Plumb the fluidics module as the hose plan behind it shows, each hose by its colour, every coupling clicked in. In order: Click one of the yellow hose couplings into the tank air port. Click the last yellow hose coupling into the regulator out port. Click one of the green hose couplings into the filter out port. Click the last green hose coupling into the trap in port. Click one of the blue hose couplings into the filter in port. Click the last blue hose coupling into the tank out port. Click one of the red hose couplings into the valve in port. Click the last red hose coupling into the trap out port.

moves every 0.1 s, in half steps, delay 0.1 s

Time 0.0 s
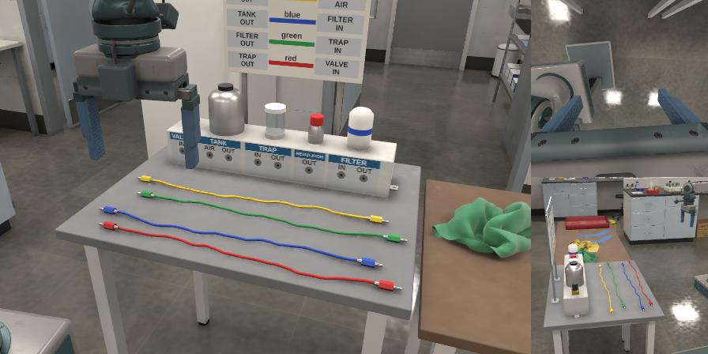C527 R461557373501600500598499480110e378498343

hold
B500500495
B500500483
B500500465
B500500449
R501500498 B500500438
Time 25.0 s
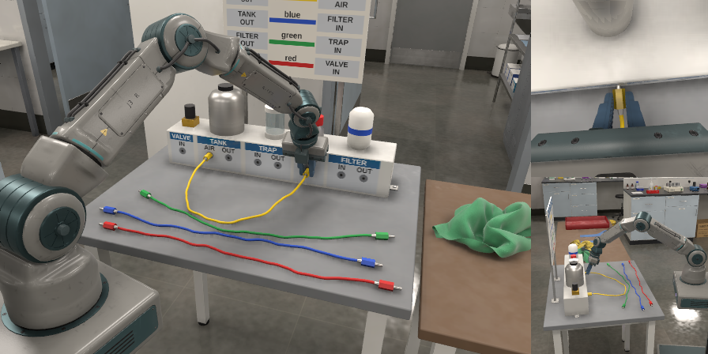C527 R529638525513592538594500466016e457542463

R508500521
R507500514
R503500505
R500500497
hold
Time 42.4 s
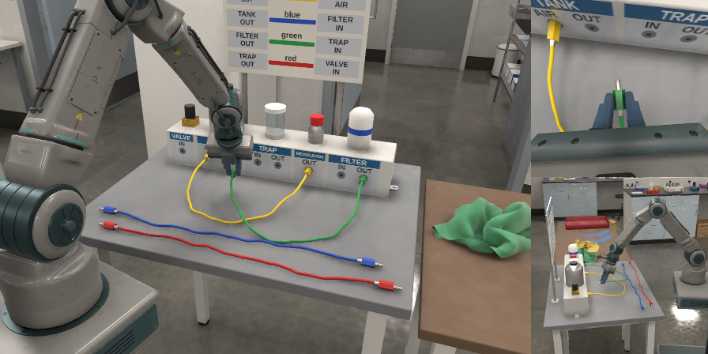C527 R481636522506591542599500486016e437519453

R539512540501524498500
R526506528501516498500
R514502515
hold
hold
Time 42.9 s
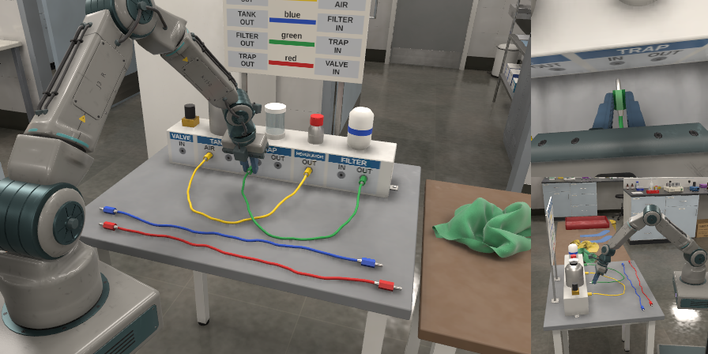C527 R491639531514591540594500467016e435527462

hold
hold
R502498507
R505498515
R507498519497500500500
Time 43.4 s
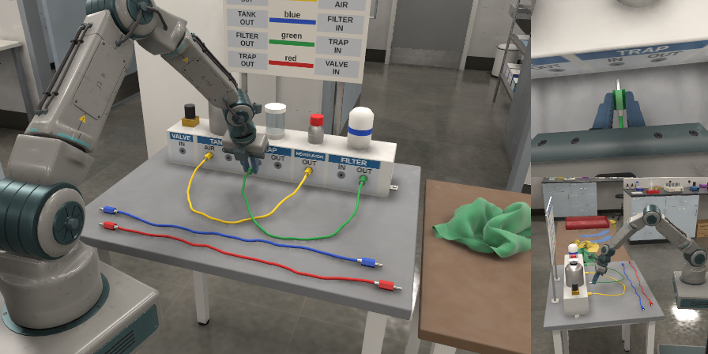C527 R491638531514591540594500467016e435527462

R505498518
R504500517
R508500515
R507500517
R505500518
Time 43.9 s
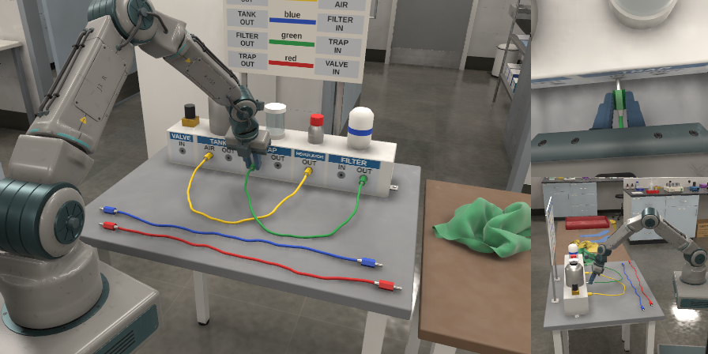C527 R493638536514591539594500467016e434531466

R507498519e494514513
R509498524
R507498522
R507498522
R507498522
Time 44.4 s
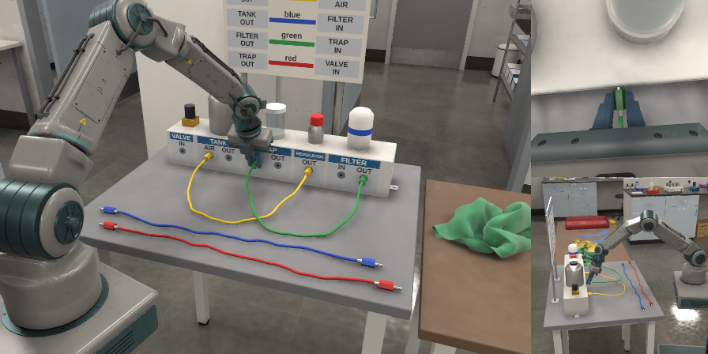C527 R494638539513592537594500467016e433534469

R505498512
R502498504
R498498496
hold
hold
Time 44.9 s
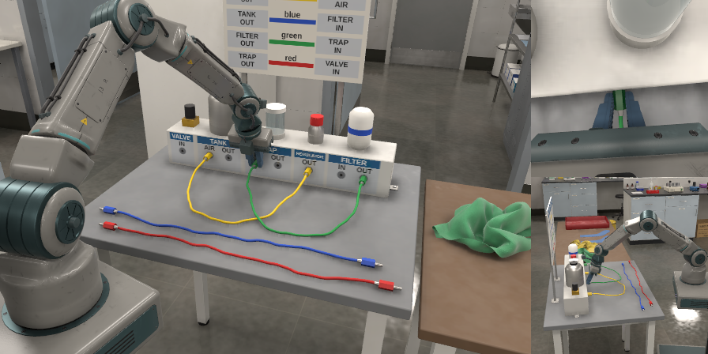C527 R494639539514591539594500467016e434534468

R498498499502500501520
R499498502
R500498500
R501498498
R501486490500504500500
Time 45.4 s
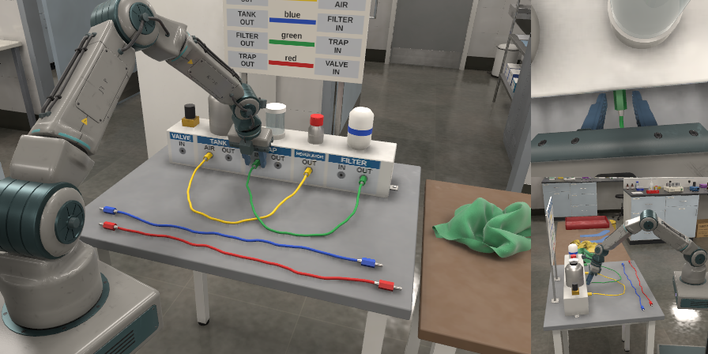C527 R494638540513591539594500467036e434533468

R502470480500510500500
R507458461500520500500
R519458442498528499500
R529466430498534499500
R538478427500536500500
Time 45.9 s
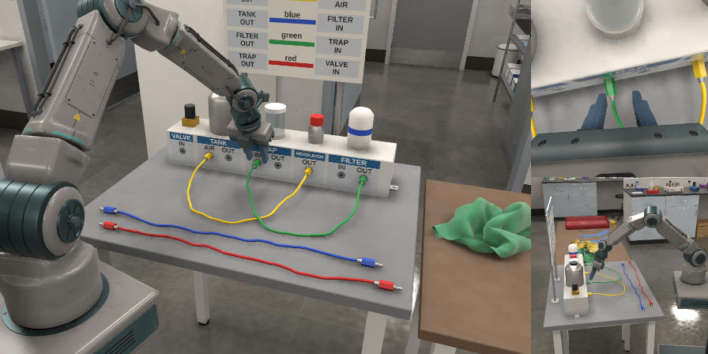C527 R496630531519591537589500454036e430527463

R542488425500536500500
R547492422500536500500e490490494
R547496422500536500500e493496499
R547500425498536499500e498500499
R549500423498538499500e503502500
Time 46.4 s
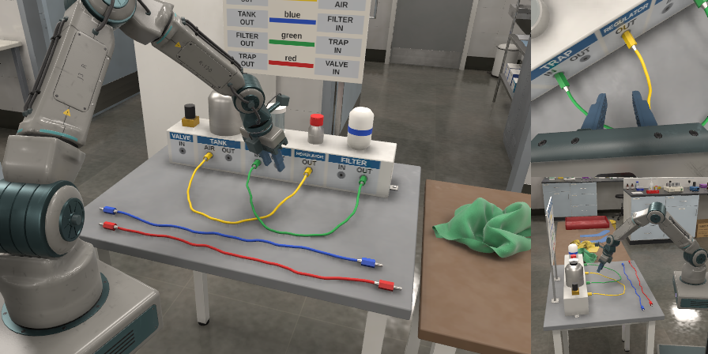C527 R508627511530591529569501427036e427522460

R549500423500538500500e505504504
R547500422500536500500
R549500423500536500500
R549500423498536499500
R547502422498536499500
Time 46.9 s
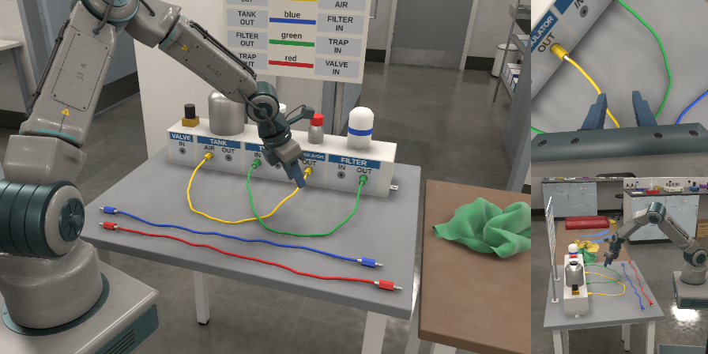C527 R521627490538591517540501408036e429523460

R547504422500536500500
R550506419500536500500
R553510419500536500500e528530519
R553514419498538499500e534536522
R554522417498536499500e545538515
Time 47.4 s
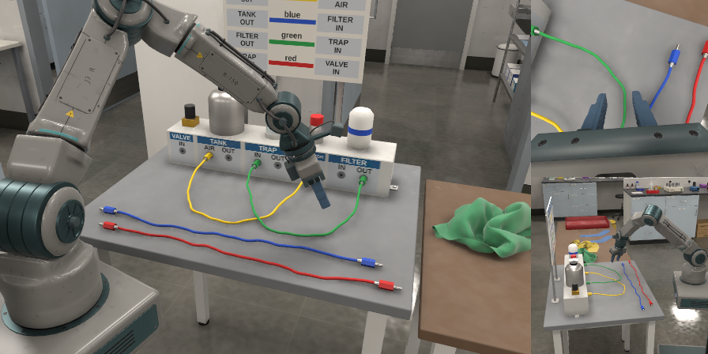C527 R534628468542591503506501400036e435528463

R555526416500534500500e553540509
R554530420500532500500
R548530430500528500500
R535526448500520500500
R522518466500512500500
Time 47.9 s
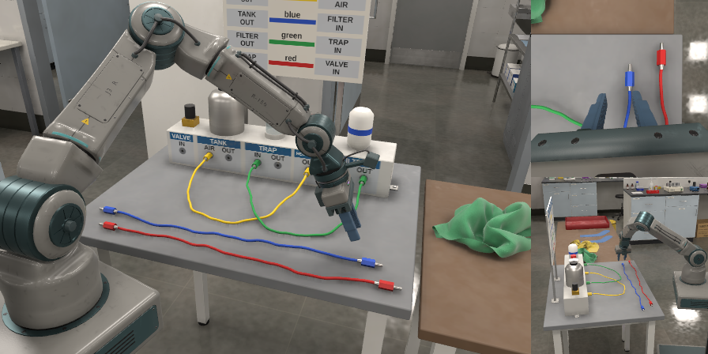C527 R549636447541591490475500403036e449539465

R510508485498506499500
R504502495
hold
hold
R503512500
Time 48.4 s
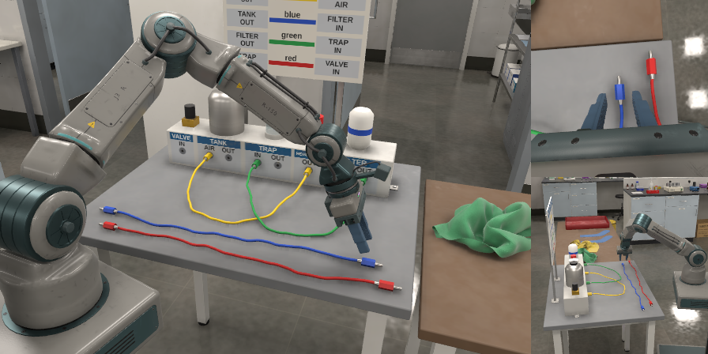C527 R552638442540591487469500405036e453542465

R507526498500502500500
R511540496
R511544496500502500500
R507538498
R504526498
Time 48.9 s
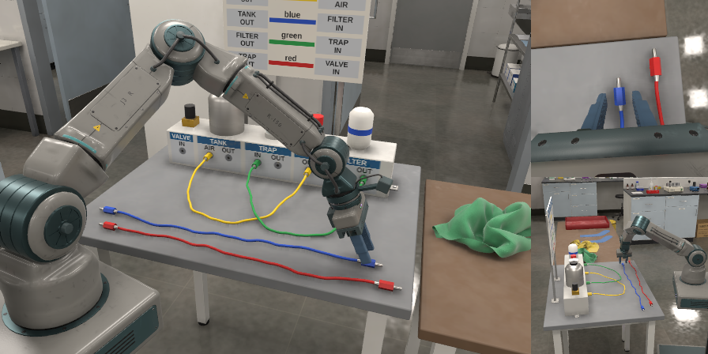C527 R554646441540591486468500405036e457546466

R501514498
hold
hold
R500498500500500500464
hold
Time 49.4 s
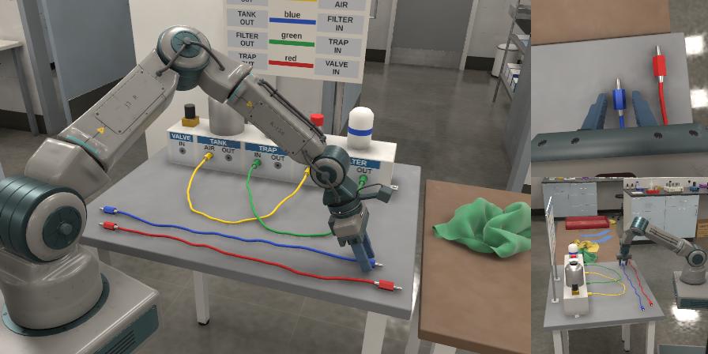C527 R555649441540591486468500405036e459548466

hold
hold
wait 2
R499482502500494500500e494486498
R498462506500486500500e489468488
R494446516500476500500e484450476
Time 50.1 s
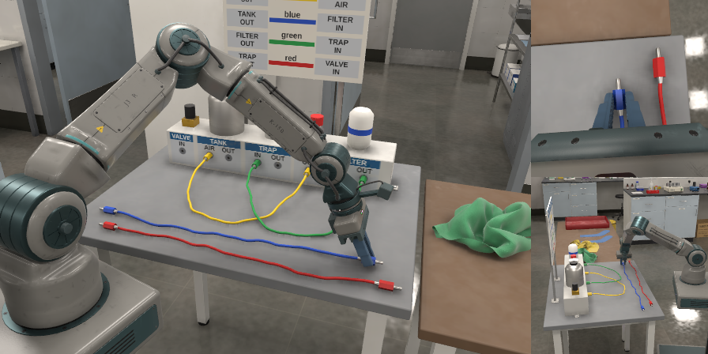C527 R555647442540591487471500404016e459547465

R493444526502468501500e482444469
R492450536502464501500
R493464544500462500500
R492478552500462500500
R492488557500462500500
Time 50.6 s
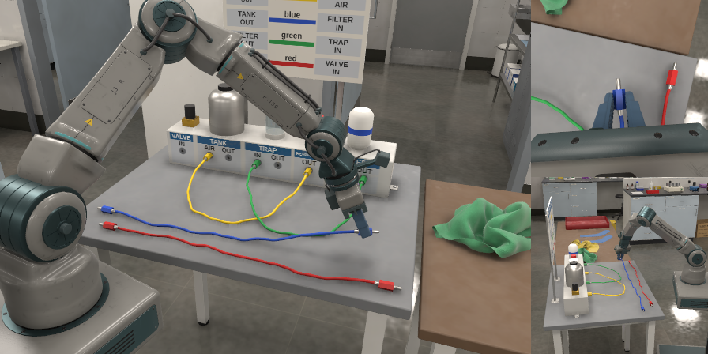C527 R553634451542591501502500400016e455534458

R493494560500462500500
R491500564502460501500
R490502566502460501500
R491504564500462500500
R491504564500462500500
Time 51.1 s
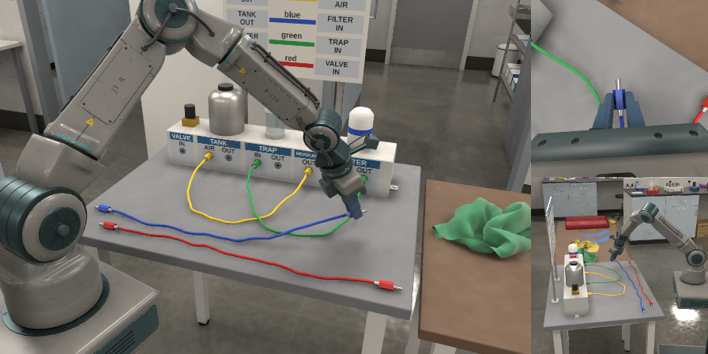C527 R550634467539591516538500408016e456529452

R491504564502460501500e512504495
R490504563503460500500
R489504565502462501500
R490504566500462500500
R493506566500462500500
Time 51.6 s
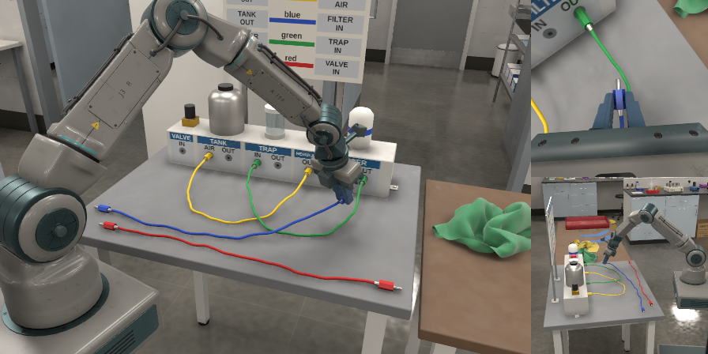C527 R548635485530591529569500427016e459531451

R496508568501462498500
R497508570503460500500
R500510569502462501500
R503512566500466500500
R504512554500474500500
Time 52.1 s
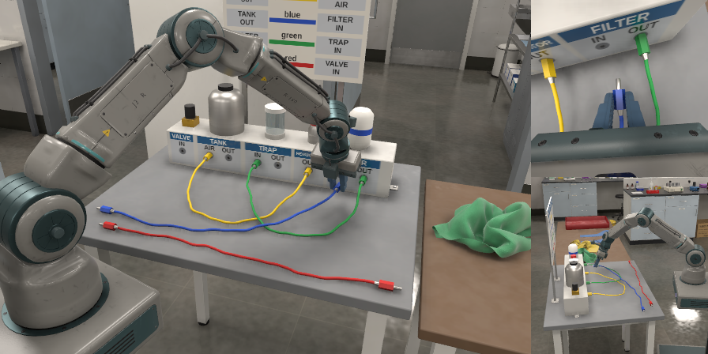C527 R547637504518591538590500456016e466538453

R504508538502484501500
R503502518500492500500
hold
hold
hold
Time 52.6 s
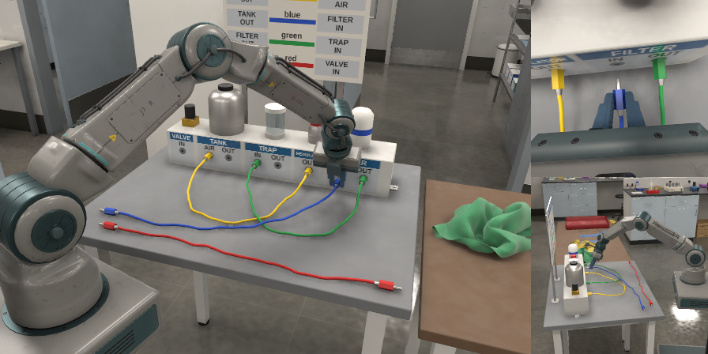C527 R548638510514591539594500466016e469544455

hold
hold
R503500508503500500500
R507500517
R508500518
R507498517
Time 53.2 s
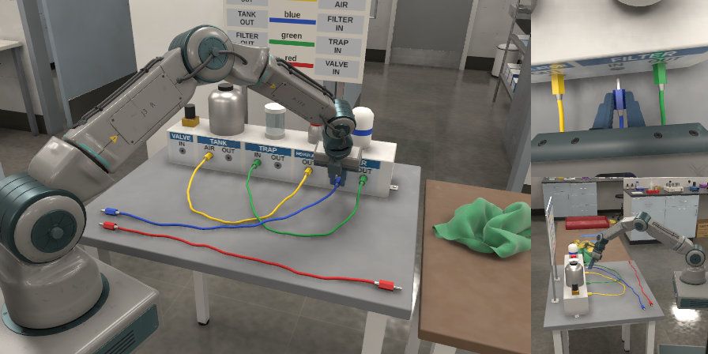C527 R549639513514590540594500466016e469545455

R507498517
R507500517
R505500518
R505500518
R508500521
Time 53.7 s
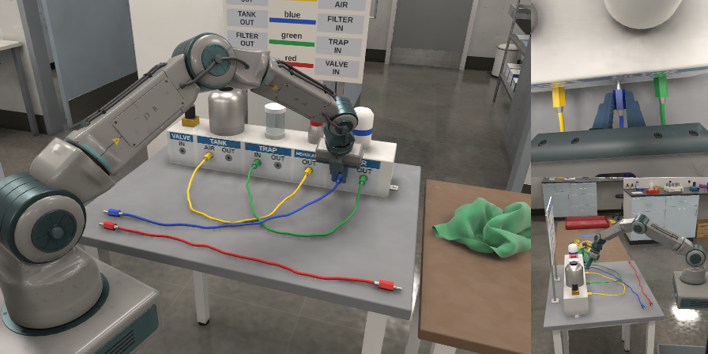C527 R550638517514591540594500466016e470549457

R509500524
R508500521
R509500524503500497500
R508500521
R507500514e496506507
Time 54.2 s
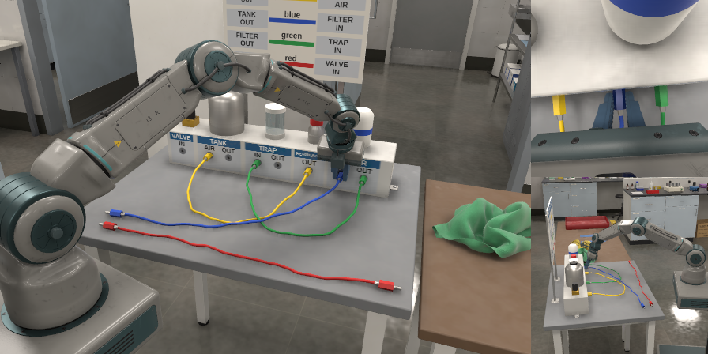C527 R551638519513591539594500467016e471552458

R503500505
R500500497
R498500496
hold
hold
